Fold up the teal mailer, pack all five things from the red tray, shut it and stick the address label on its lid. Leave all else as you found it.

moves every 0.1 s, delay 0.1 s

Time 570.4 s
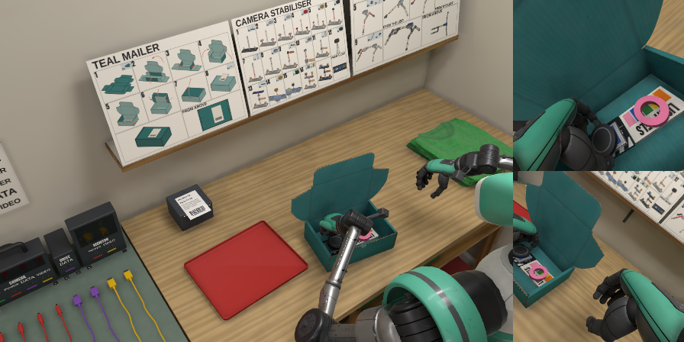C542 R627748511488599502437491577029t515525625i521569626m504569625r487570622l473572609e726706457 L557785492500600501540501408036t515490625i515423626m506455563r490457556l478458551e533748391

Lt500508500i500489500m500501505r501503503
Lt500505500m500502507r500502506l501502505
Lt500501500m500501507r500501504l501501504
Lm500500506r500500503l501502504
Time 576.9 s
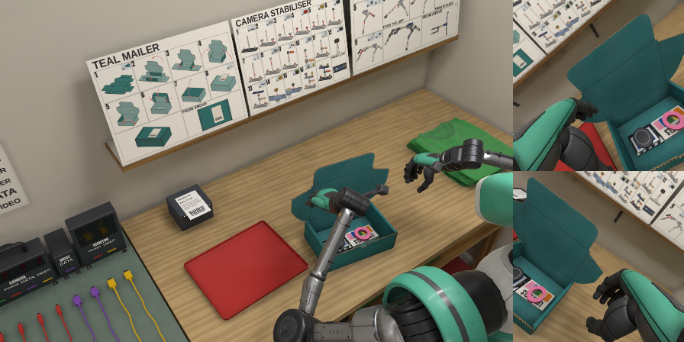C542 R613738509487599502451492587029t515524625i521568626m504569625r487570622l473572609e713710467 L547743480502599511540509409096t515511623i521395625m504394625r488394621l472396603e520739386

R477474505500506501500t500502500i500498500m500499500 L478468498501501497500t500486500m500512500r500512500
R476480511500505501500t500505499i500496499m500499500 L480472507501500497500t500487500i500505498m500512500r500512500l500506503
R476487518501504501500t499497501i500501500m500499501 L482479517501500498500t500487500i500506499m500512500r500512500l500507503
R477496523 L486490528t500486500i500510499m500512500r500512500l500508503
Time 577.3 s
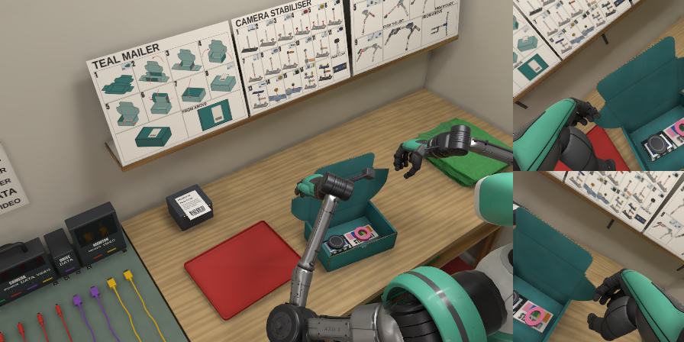C542 R603727512485599503459492591022t515529624i521565625m504567625r487567622l473568609e701709474 L538729480507599513540509409071t515494624i521408626m504408625r488408621l472404607e517734388

R479502526t500497501m500499500 L490499535501500500500t500487500i500512500m500512500r500512500l500511502
R480508526e479499506 L492506536t500490500i500512500m500512500r500512500l500512501
R482513523 L493512533t500492500i500512500m500512500r500512500l500510500
R488521515 L495522523t500494500i500512500m500511500r500511500l500509499
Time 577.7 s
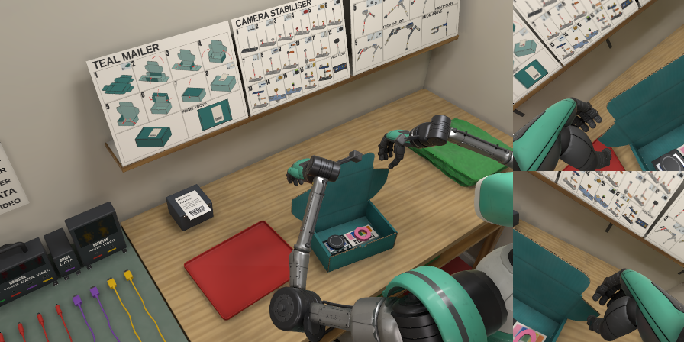C542 R594728523485599503460491591024t515527624i521566625m504566625r487567622l473568609e689709477 L533728494508599513539509408042t515478624i521421625m504423625r488423622l472417610e519730397

R495528507 L498530511t500499500i500507500m500505500r500505500l500510499
R499525502 L500527503t500498500i500505500m500504500r500503500l500505500
R501518500 L500518500t501499500i500501500m500501500l500505500
R501513499 L500513500t501492498i500504499m500503499
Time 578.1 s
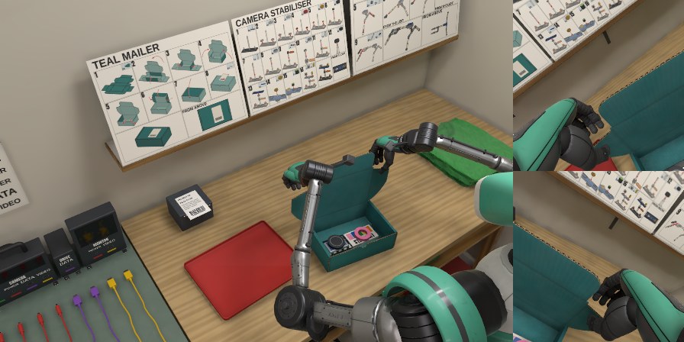C542 R590738527485599503460491591024t515527625i521566625m504566625r487567622l473568609e686713477 L531738500508599513539509408027t515474624i521432625m504432625r488432622l472429609e521733398

R500511499 L500512500501500500500t501500500i500501500m500501500
R500507500 L500507500t500495499i500504500m500502500
R500503500 Lt500503501i500500501m500499500
L500500500t500498500i500501500m500501500
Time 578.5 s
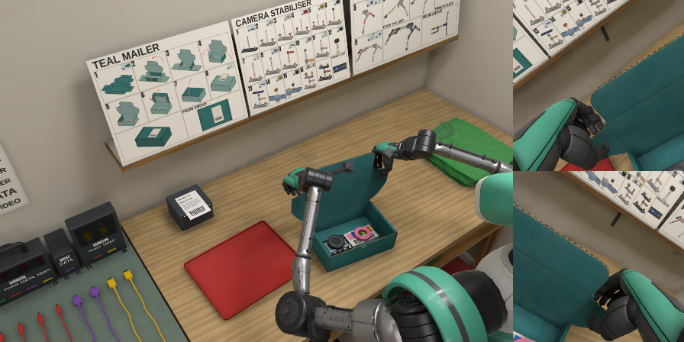C542 R590743527485599504460491591024t515527625i521566625m504566625r487567622l473568609e687715476 L531743500508599514539510409021t515470624i521434625m504434625r488433622l472431609e522735396

Lt500503501i500499500m500499500
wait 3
R500499501
hold
hold
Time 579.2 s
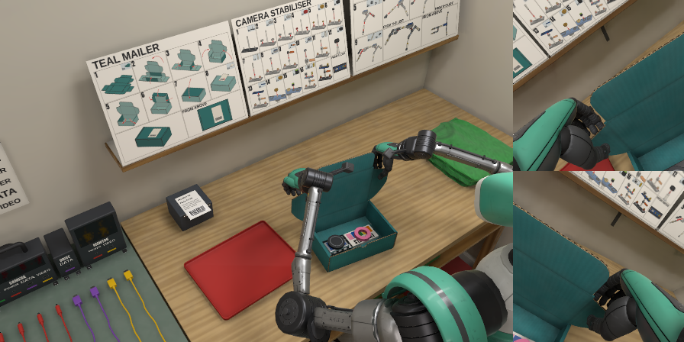C542 R590743527485599504461491591024t515527625i521566625m504566625r487567622l473568609e687715476 L531743500508599514539510409023t515472624i521434625m504434625r488433622l472431609e522735396

hold
Rt500506500i500496500m500495500r500495500l500495500 Lt500495500i500505500m500505500r500505500l500505500
hold
Ri500496500m500495500r500495500l500495500 Lt500495500i500505500l500505500
Rt500505500i500496500m500495500r500495500l500495500 Lt500495500i500505500m500505500r500505500l500505500
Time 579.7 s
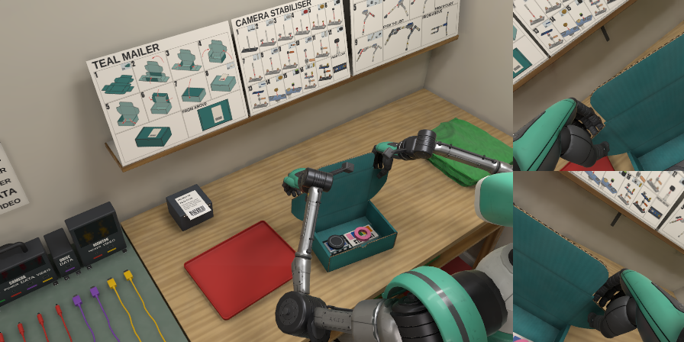C542 R590743528485599504461491591015t515532625i521562625m504562625r487563622l473564609e687715476 L531743500508599514539510409015t515468624i521438625m504438625r488437622l472435609e522735396

Rt500505500i500496500m500495500r500495500l500495500 Lt500496500i500505500m500505500r499505500l500505500
Ri500496500m500495500r500495500l500495500 Lt500496500i500505500m500505500l500505500
Rt500505500i500495500m500495500r500495500l500495500 Lt500495500i500506500m500505500r500505500l500505500
Rt500500499i500495500m500495500r500495500l500495500 Li500506500m500505500r500505500l501505500
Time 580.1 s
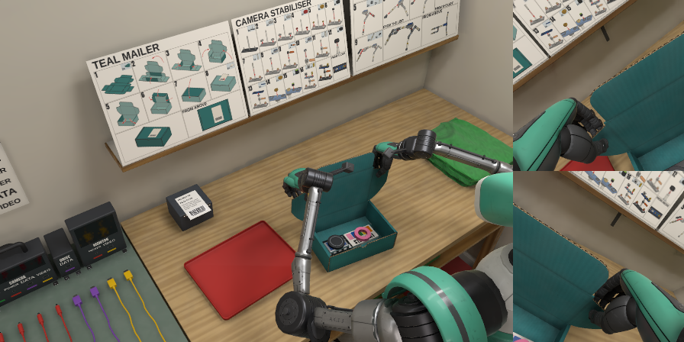C542 R590743527485599504461491591006t515536625i521558625m504556625r487557622l473558609e687715476 L531743500508599514539510409005t516463625i521443626m504443625r487442622l472441609e522735396

Ri500495500m500495500r500495500l500495500 Lt499495500i500500499m500505500r500505500l501505500
Rt500499500i500495500r500496500 Lt500499500i500503499m500501500r500506500l500505500
Rt500507498i500499499m500499499r500495500l500496500 Lt501490497i500506498m500501499r500506500l500505500
Rt501516495i500496497m500499498 Lt502482493i499511497m500503498r501503499
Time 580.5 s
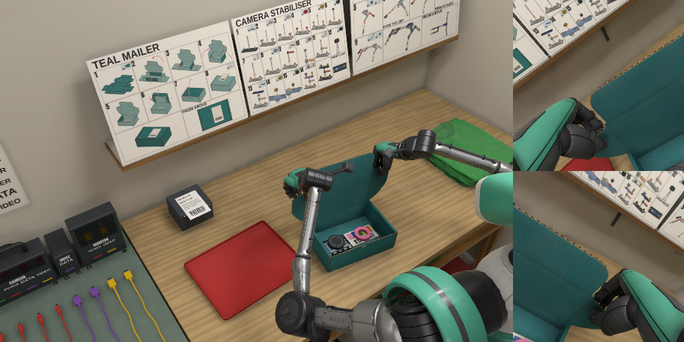C542 R590743528485599504461491591002t515536624i521552626m504552626r487552622l473553609e687715476 L531743500508599514539510409001t515462625i521446626m504446626r487448622l472447609e522735396

Rt502523492i499493496m500497498r501497498 Lt502477490i499512495m500505497r501504498
Rt502522492i499491496m500496498r501496498 Lr501504498
Rt502519492r501495498 Lt502478491i499514495m501506498r500503498l500501500
Ri500489496m501494497r501495498
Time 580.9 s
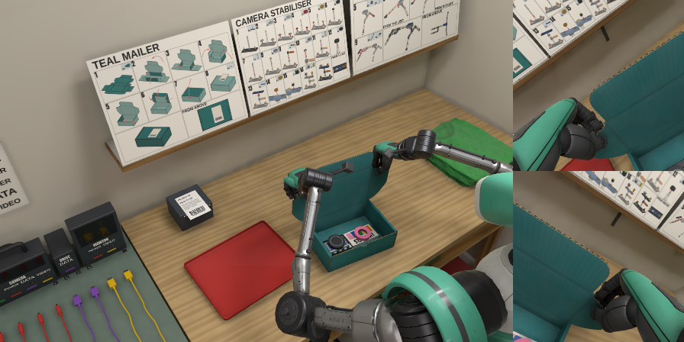C542 R590743527485599504460491591000t515540624i520554625m504553625r487551622l473551609e687715476 L531743500508599514539510409000t516459624i521446626m504447625r487449622l472450609e522735396

Lr501503499l500501500
Rm501495497r501495498 Li498514494m500505497r501503499
hold
R500499499499505501500 L501500499499495499500
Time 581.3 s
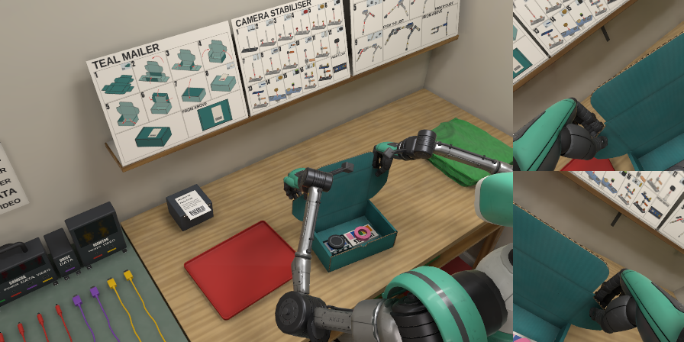C542 R590743528485599504460491591000t516540624i521553625m504552625r487550622l473551609e687715476 L531743500508599514539510409000t516460625i522447626m504448625r488449622l472451609e522735396

R501499497495514501500 L502500497497486496500
R501499496493521502500 L502500496496479493500
R501499496492523502500 L502500496496477492500
R501500495492523503500t501520492i499492496m500496498e486499503 L503500496497477492500e508500511
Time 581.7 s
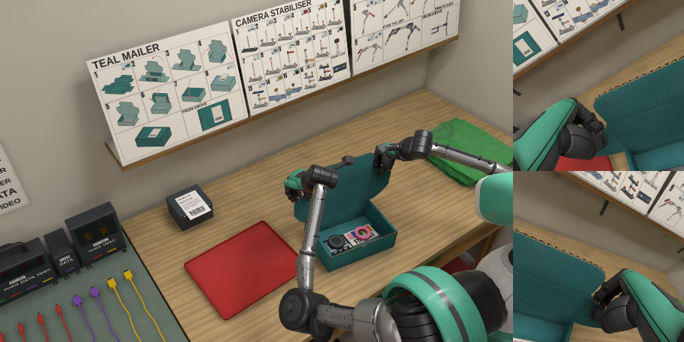C542 R591743526483599500482497598000t516539624i521552625m504552624r487550622l473551609e684715476 L532743499512599512559503419000t516460625i522448626m504448625r487448622l472451609e524736398

R500500494493523504500 L504500496498477492500
R500500494493524504500 L505501496499476492500
R500499494493524505500 L505501495499476492500
R499500493494523506500 L505501495500477492500
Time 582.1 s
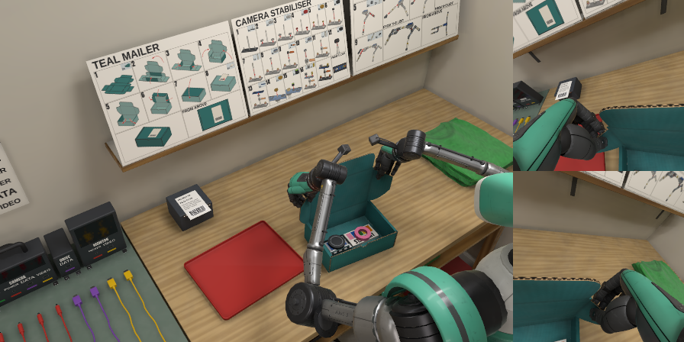C542 R591743524477597496516507598000t515539624i521552624m504552624r487550622l473551609e679716477 L533743497518597515583493444000t515461625i522448626m504448625r487448622l472451609e528736403

R499500493496523506500 L506501496502477492500
R499500492497524506500 L507501496503476493500t503477490i498512495m500504499
R498500492498524507500 L507501496503476494500
R498501492499524507500e489505498 L508501496504477494500
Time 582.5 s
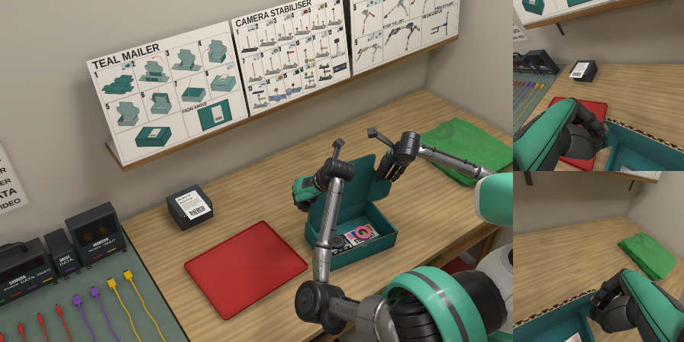C542 R591743521467595501547515587000t515539624i521553625m504552624r487549622l473551609e674719476 L536744496521594525596485475000t515461625i521448626m504448625r487449622l472451609e533739406

R498501491499524507500 L508502496505477494500
R498501490500523508500 L509501496506477495500e494494501
R497501489501523508500 L510501495507477495500e468476497
R498503486504522509500 L510504492509477496500e463472494
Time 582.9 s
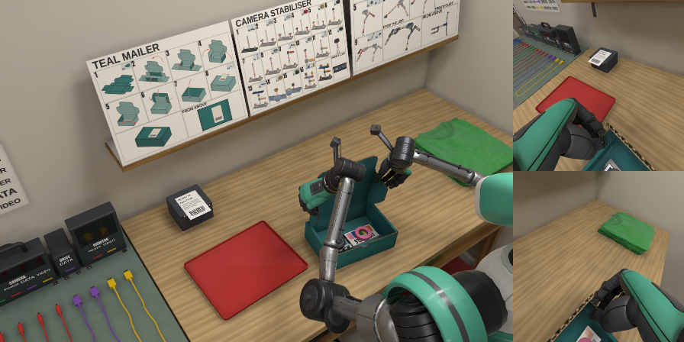C542 R591744519460591514572522566000t516539624i521554625m504552624r487548621l473551609e669722475 L539744495517590539597479507000t515460625i520447626m504448625r488450621l472451609e536739407

R499505482507521510500e497512494 L511507487511479498500e472479492
R502509479508516509500e506509496 L512509483512485500500e481491487
R504511479510508507500e513510495 L511512482512493501500e487503481
R506514480511502506500e518513493 L509514483511498503500
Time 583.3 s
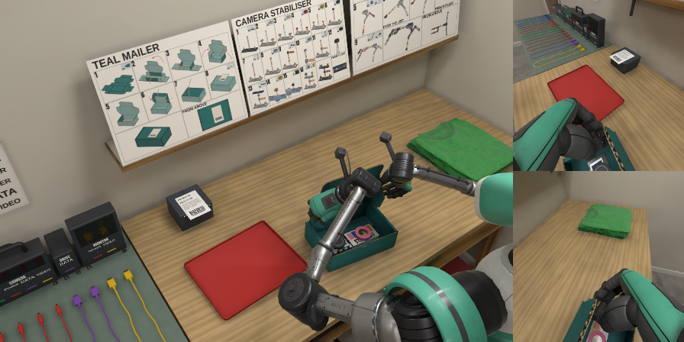C542 R591746512455582535584526547000t516540624i521554625m504552624r487548621l473551609e669726473 L542746489505582557592475529000t515460625i520447626m504448625r488449622l472451609e523731403

R505515480511499506500 L508516483511500504500
R504517481511499505500 L508518484511501504500
R504518483511499505500 L507519485511501504500
R503520485511499505500 L507521487511501504500
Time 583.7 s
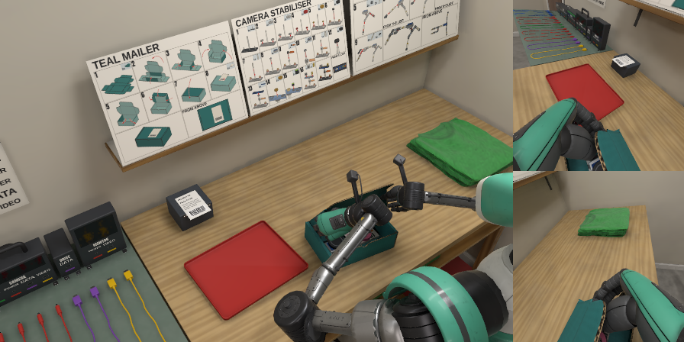C542 R594751505450571549583523551000t516540624i521554625m504552625r487548622l473551609e677731470 L545752482499571570594476525000t515461625i520447626m504447625r487449622l472451609e520735394

R503521486510499505500e514518486 L506522488512501505500e502516475
R502522487510499505500e512522482 L506522489512501505500e507520474
R502522488511499505500e512522480 L505523491511501504500e509520474
R501518491509499504500e509516484 L504519494508501503500e508514480
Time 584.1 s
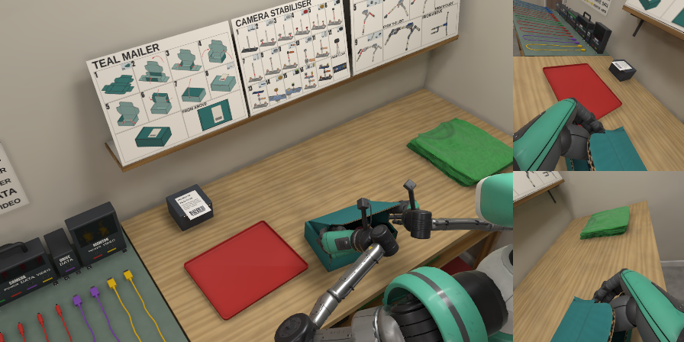C542 R596759500445558560581521555000t516540624i522554625m504552625r487549622l473551609e683738464 L548759477494557582596479521000t515461625i520447626m504447626r487449622l472451609e521741383

R499511495 L502511497504501502500
hold
R497502499499499500500
hold
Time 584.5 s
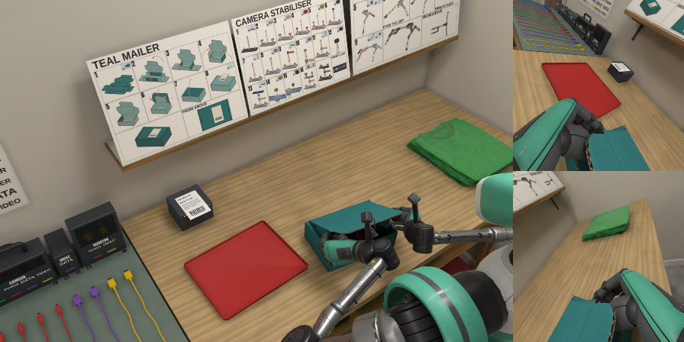C542 R597762499443552564581519556000t516540624i522554625m504552625r487549622l473551609e685742460 L548763476493552585596481520000t515460625i520447626m504447626r487449622l472451609e522745378

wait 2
Rt500510496i499494498m500498499r500498499 Lt501488496i500506498m500503499r500501499
Rt500501500i500499500m500499500r500499500e499504496 Lt500499500i500501500m500501500r500501500e505505499
Rt500499500i500501500m500501500r500501500l500501500 L501501502t500501500i500499500m500499500r500499500l500499500
R498501499t500498500i500502500m500502500r500502500l500502500 Lt500502500i500499500m500498500r500498500l500498500
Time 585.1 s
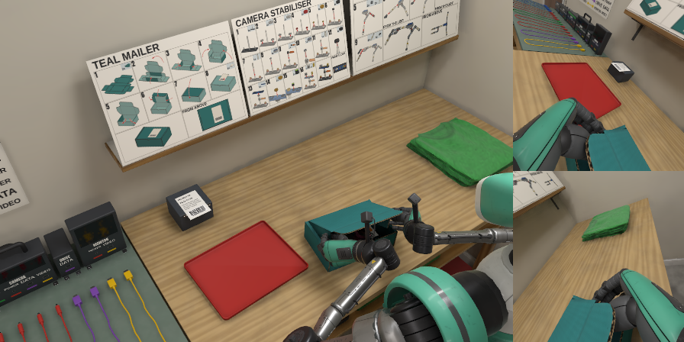C542 R597762499443552564580519556000t517539624i522555625m504553625r487549622l473551609e685743459 L548763476493552585596481520000t516462625i520446626m503447626r487449622l472451609e523745377

Rt500498500i500502500m500503500r500503500l500503500 Li500497500m500497500r500497500l500497500
Rt500497500i500502500m500503500r500503500l500504500 Lt500503500m500497500r500497500l500496500
Rt499492500i500508500m500511500r500510500l500510500 Lt500508500i500492499m500491500r500493500l500490500
Rt499490500i500510500r501516500l500512500 Lt500512500i500486499m500483500r501489499l500485500
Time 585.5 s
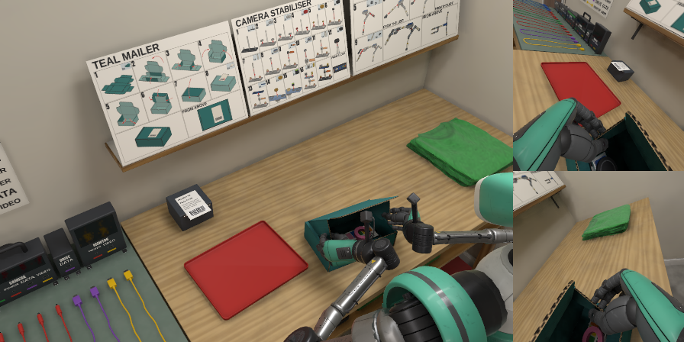C542 R596762499443553563580519557006t516536624i522558625m504557625r487552622l473554609e685743459 L548763476494553585596481519007t516464625i520443627m503443626r487445622l472447609e523746377

Rm500512499 Lt500516500i500482498m501478499r501486500l500480500
Rm500508499r500508500l500507500 Lt500518500i500481499m501484498r500484500l499483501
Ri499500500m500503500l500506500 Lt500518500i500484500m501486499r500482501l500479500
Rm500499501 Lt500516500i501486501m500489500r499480500l500481499
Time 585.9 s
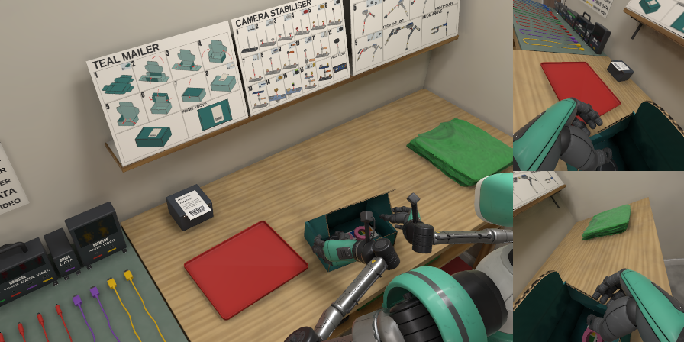C542 R596762499443553563580520557027t515527624i522568625m504570624r488567622l473566609e685743459 L548763476494553585596481519046t515482625i520422625m504421625r488429622l472426610e523746377

Rm500497501 Lt500510499r500487500
Lr500492499
Ll501499500
Rm500499500 Lr500498500
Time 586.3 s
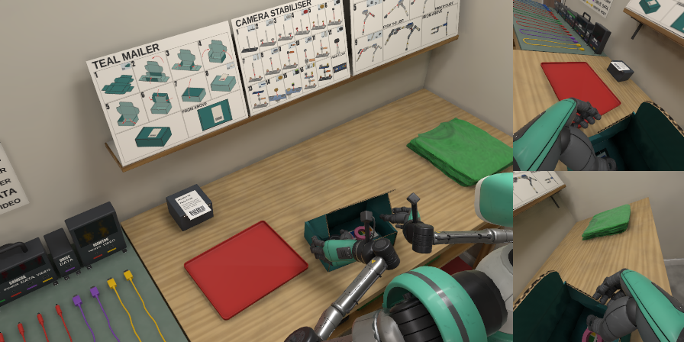C542 R596762499443553563580520557025t516527624i521567625m504568625r487567622l473570609e685743459 L548763476494553585596481519068t515494624i521411626m504412625r488412622l472409609e523746377

hold
Re500505495 Le504504497
R500499500
Re499507493 Le507506496
R502497497e501508491 L500497496e508508493
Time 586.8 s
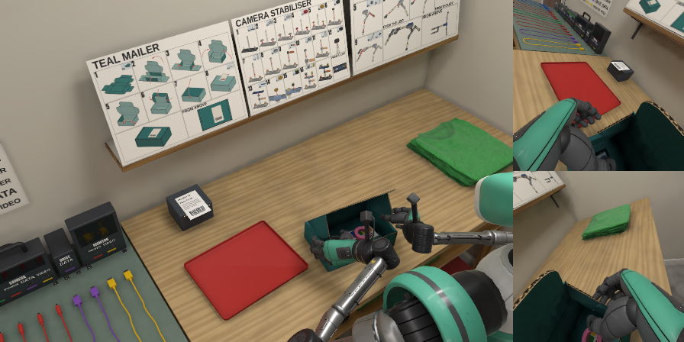C542 R596762499443553563580520557025t515527624i521567625m504567625r487567622l473570609e685745458 L548763476494553585596481519069t515495624i521411626m504411625r488411622l473410609e524747377

R506494492e504509488 L501494490e507508489
R510491490e507507490 L501491485e507508486
R511490489 L502490484e508508485
R514490489499498498500 L497491482496503501500e503504481
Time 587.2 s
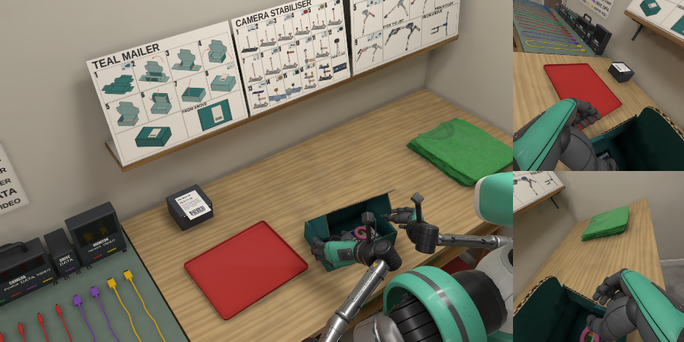C542 R599760496443553563580520557025t515527624i521567625m504567625r487567622l473570609e687748454 L549761473494553585596480519069t515495624i521411626m504411625r488411622l473410609e527750372

R518491491497495495500 L488492480490509502500e489493477
R518493496495492491500 L482493483484515504500e476481481
R514495501494489488500 L481495491480518505500e472476491
R510496506493487487500 L480496498478519505500
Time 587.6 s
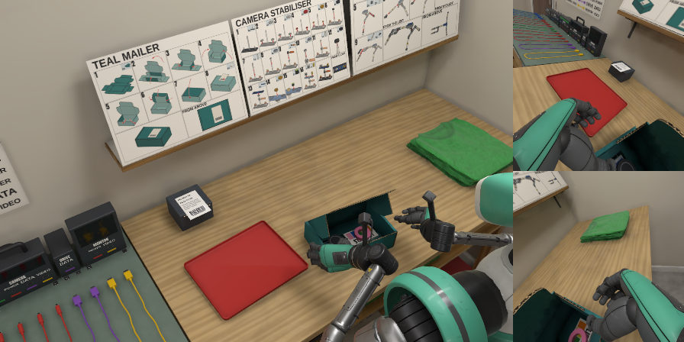C542 R606757492443560556577516561025t515527624i521567625m504567625r487567622l473570609e694745454 L545758465502564577598485509069t515495624i521411626m504411625r488411622l473410609e523748363

R508497508493487487500 L481497501478520505500
R507496508493487487500 L482497503480522506500
R506496507493486486500 L482497504481523506500
R505496507493486486500 L482497505483523507500
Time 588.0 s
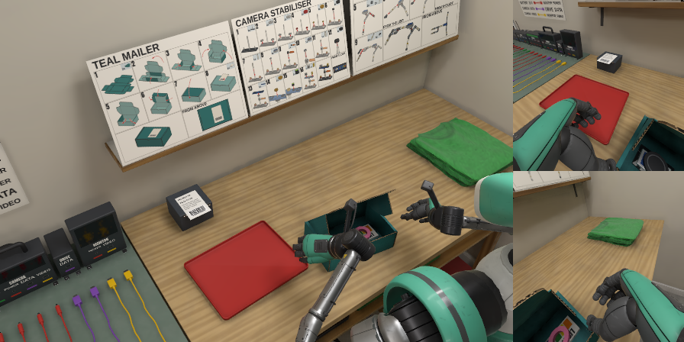C542 R610756494447575538567509574025t515527624i521567625m504567625r487567622l473570609e700739458 L537757464516585550598492483069t515495624i521411626m504411625r488411622l473410609e514738363

R505496507493487487500 L483496507486525508500
R505495507494487487500 L484496509488526508500
R504493506495486487500 L484495510491527508500
R502491505496485487500 L486495511493528508500
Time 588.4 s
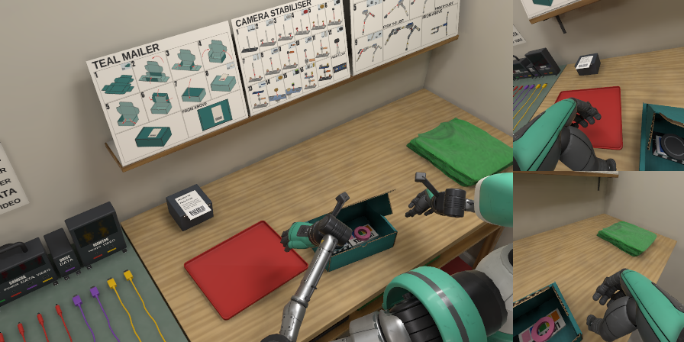C542 R612754497457588520552506585025t515527624i521567625m504567625r487567622l473570609e701734462 L530756466519595523586495450069t515495624i521411626m504411625r488411622l473410609e508730365

R501489504497485487500 L487494512496529508500
R500486503498484488500e498484511 L487494513498529508500e493485500
R497483501500483489500 L487494513499529507500
R495478499502483491500 L488494514499529507500
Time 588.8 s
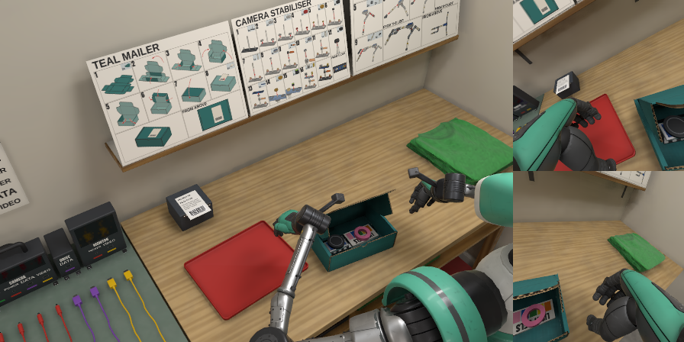C542 R613750498472596507532502595025t515527624i521567625m504567625r487567622l473570609e701728466 L524754470514599508558498418069t515495624i521411626m504411625r488411622l473410609e505724366

R493475496504483493500 L489494514500529507500
R491472495506482494500 L491495515500529507500
R490471494507482494500 L493496516500530506500
R488471493508483494500 L497496518500530506500
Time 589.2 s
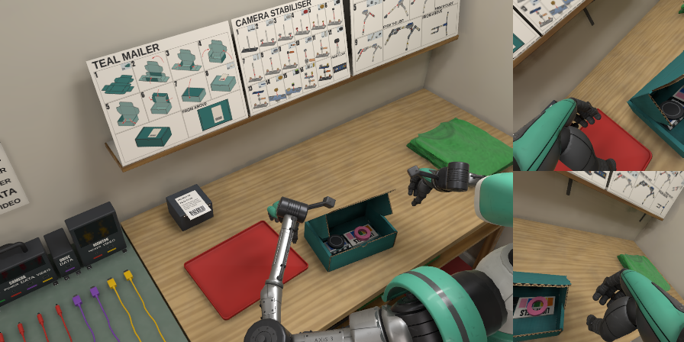C542 R611740497482598507506494600025t515527624i521567625m504567625r487567622l473570609e699722470 L519752476507600502518501402069t515495624i521411626m504411625r488411622l473410609e504721369

R485472490509483495500 L499497519501529506500
R480475487511484496500 L504499522501529505500
R476477484514487498500e481490510 L509501525502530504500
R472480481515489500500 L513502528502530504500
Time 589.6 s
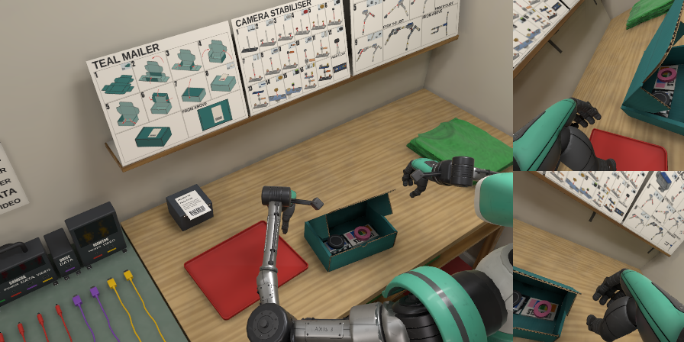C542 R604728493488598517480481596025t515527624i521567625m504567625r487567622l473570609e693718473 L518751485500600501474501404069t515495624i521411626m504411625r488411622l473410609e506721380

R469484480514490501500 L515503529502530504500
R467488481513492501500 L517503530503530503500
R466492482513495502500 L519504530503530503500
R465496484511497503500 L522510530502528503500
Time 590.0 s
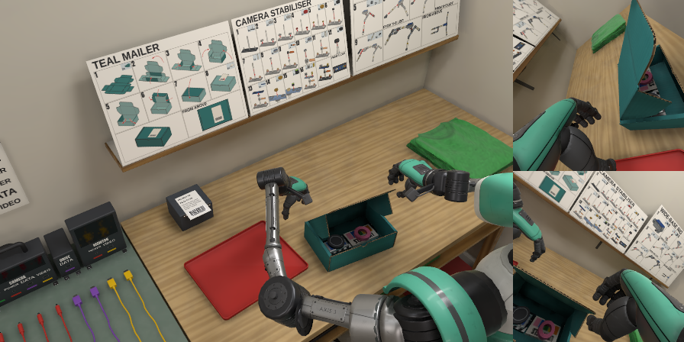C542 R591720485484592535466462586025t515527624i521567625m504567625r487567622l473570609e681715477 L525752497496600505434501425069t515495624i521411626m504411625r488411622l473410609e513721398

R464498486509498504500e464497500 L526518531502526503500
R463500487508499504500e463496499 L531529528502520502500
R463501487508500504500e462497496 L533538521501510502500
R471502489506500503500 L526535512501503501500
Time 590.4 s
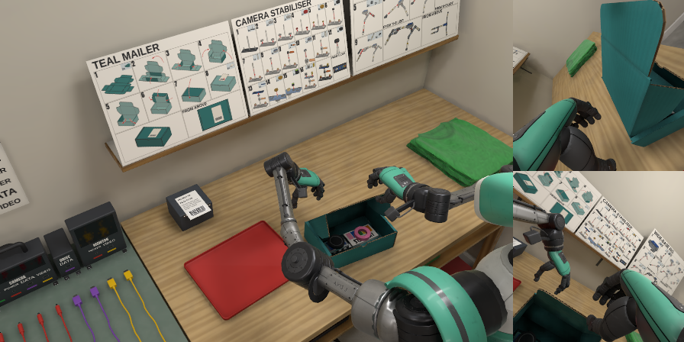C542 R575719480479585548466448578025t515527624i521567625m504567625r487567622l473570609e665714477 L536760511496600509411501455069t515495624i521411626m504411625r488411622l473410609e527716417

R486500494 L512517504
R497500498
hold
hold
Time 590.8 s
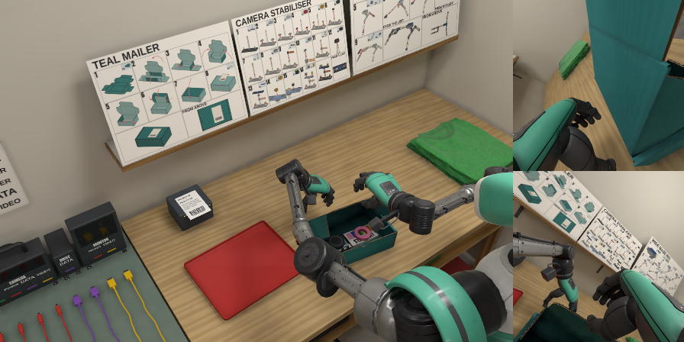C542 R567719477477582552468443575025t515527624i521567625m504567625r487567622l473570609e657714476 L543769514496599510409500458069t515495624i521411626m504411625r488411622l473410609e533719420

hold
R500507501502500501500t500502500i500498500m500497500r500497500l499497500 L500506499
R500515501504500501500t500503500i500499500m500499500 L500511498499499500500
R501518501505499501500t500509498i500495499m500497499 L500514497
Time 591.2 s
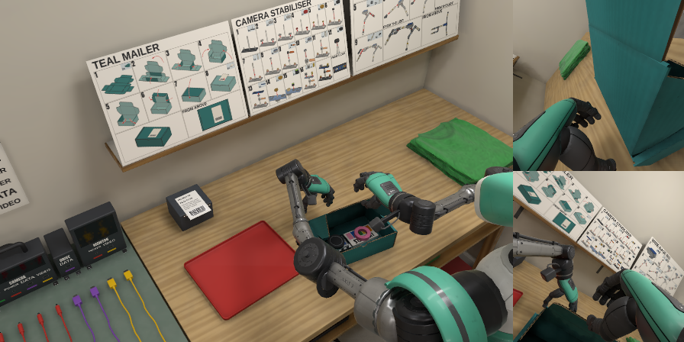C542 R567720477477581553468442575024t516527624i521566625m504567625r487567622l473569609e658715476 L543770514496599510410500457069t515495624i521411626m504411625r488411622l473410609e533719420

R501517502505499502500t499500500i500499500m500499500 L501513497
R499514504t500505499i500497500m500498500 L501509497
R497511506t500497501i500501500m500500501 L501503497
R497509507t500502500i500499500m500499500 L501501497
